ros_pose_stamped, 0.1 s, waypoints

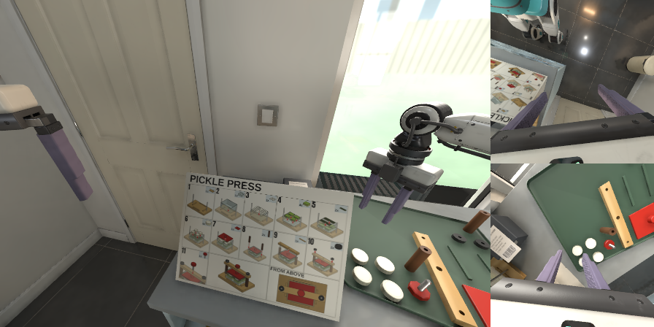R 515 -347 168, 0 0 -100, -86 -50 0, 51. L 360 355 332, 0 0 -100, -29 96 0, 128. Base. Camera 161 3 522, 86 3 -51, 3 -100 0
right_pose: {position: {x: 0.5145, y: -0.3467, z: 0.1678}, orientation: {x: -0.867, y: 0.498, z: -0.002, w: 0.001}}
right_gripper: {position: 0.0507}
left_pose: {position: {x: 0.3604, y: 0.3545, z: 0.3323}, orientation: {x: -0.147, y: 0.989, z: 0.000, w: 0.001}}
left_gripper: {position: 0.1280}
base: {forward: 0.0000, left: 0.0000, turn_left: 0.000}

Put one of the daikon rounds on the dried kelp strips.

right_pose: {position: {x: 0.4581, y: -0.3249, z: 0.1767}, orientation: {x: -0.814, y: 0.581, z: -0.003, w: 0.001}}
left_pose: {position: {x: 0.3592, y: 0.3549, z: 0.3323}, orientation: {x: -0.142, y: 0.990, z: 0.001, w: -0.001}}
base: {forward: 0.0000, left: 0.0000, turn_left: -0.001}
